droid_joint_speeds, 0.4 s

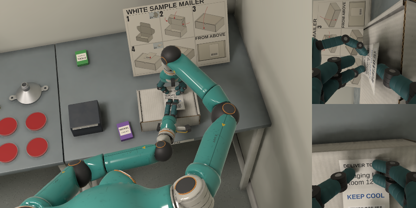R joints 74 50 -52 69 -104 93 -55, 577 -274 97, 1 1 -100, -7 -100 -1, 24, tips 0 -21 145, 12 19 146, -12 20 147. L joints 65 -9 -69 75 -21 -72 84, 488 -267 119, 89 -33 -32, -33 1 -94, 30, tips 0 26 146, 12 -21 146, -12 -21 147. Torso joints 476. Base. Camera -409 -134 1659, 51 -4 -86, -16 -98 -6

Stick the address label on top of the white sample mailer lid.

[0.00, 0.00, 0.00, 0.00, 0.00, 0.00, 0.00, 0.79, 0.000, 0.000, 0.000, 0.000, 0.000, 0.000, 0.000, 0.000, 0.000, 0.00, 0.00, 0.00, 0.01, 0.00, -0.01, 0.00, 0.79, 0.000, -0.005, -0.002, 0.000, 0.000, 0.000, 0.000, 0.000, 0.000, 0.000, 0.000, 0.000, 0.000]
